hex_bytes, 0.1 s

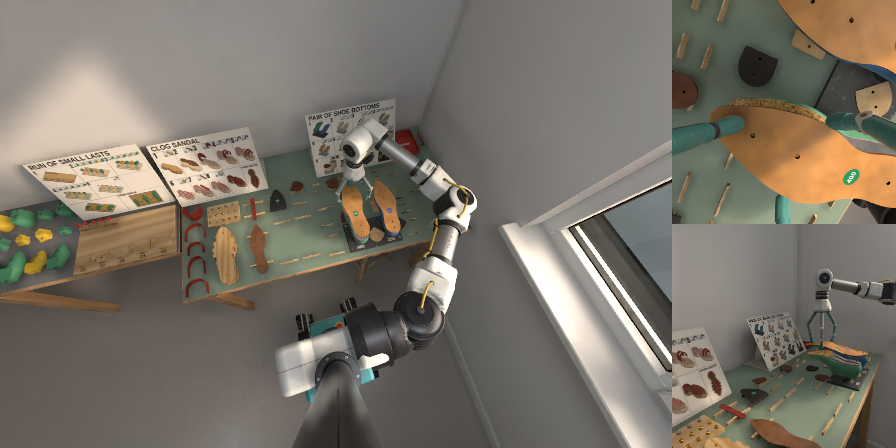R 61 908 535, 1 100 -4, 16 -4 -99, 91, tips 0 -49 200, 45 25 200, -48 26 200. Base. Camera 1879, 0 91 40, 100 0 0

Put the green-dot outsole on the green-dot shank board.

80A8028227E67FD8208FD800800800800800800800800800800800800
